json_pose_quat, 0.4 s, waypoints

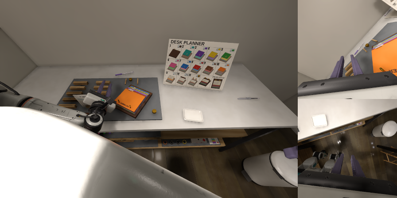R 350 -320 1031, 0 0 -100, 0 -100 0, 30. L 429 420 941, 85 50 -15, 29 -69 -67, 27. Base. Head 24 52. Camera 139 31 1342, 57 25 -78, 41 -91 0
{"right": {"position": [0.350, -0.320, 1.031], "rotation": [0.000, 1.000, 0.000, 0.001], "gripper": 0.030}, "left": {"position": [0.429, 0.420, 0.941], "rotation": [0.387, -0.753, 0.080, -0.526], "gripper": 0.027}, "base": [0.000, 0.000, 0.000], "head": [0.420, 0.900]}

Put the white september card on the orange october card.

{"left": {"position": [0.443, 0.468, 0.947], "rotation": [0.278, -0.808, -0.181, -0.486]}}
